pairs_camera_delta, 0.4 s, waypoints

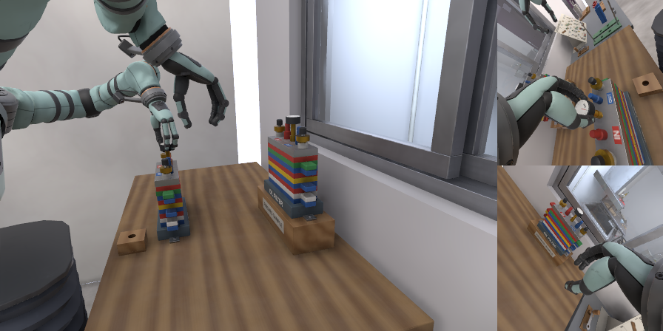R -83 -79 522, 5 96 29, 90 -17 40, 33, tips 13 16 105, 20 62 105, 6 62 106. L -216 -53 780, 5 95 29, -70 -18 69, 28, tips 13 -18 105, 21 -57 105, 5 -60 106. Base. Camera 1180, -5 -96 -28

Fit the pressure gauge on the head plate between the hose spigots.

R: position x=+0 y=+0 z=+0 grip=-1 thumb thumb_x=+0 thumb_y=+0 thumb_z=+0 index index_x=+0 index_y=+0 index_z=+0 middle middle_x=+0 middle_y=+0 middle_z=+0 | L: position x=+0 y=+7 z=+2 grip=-15 thumb thumb_x=+1 thumb_y=-18 thumb_z=-4 index index_x=-1 index_y=+9 index_z=-2 middle middle_x=+0 middle_y=+9 middle_z=-3
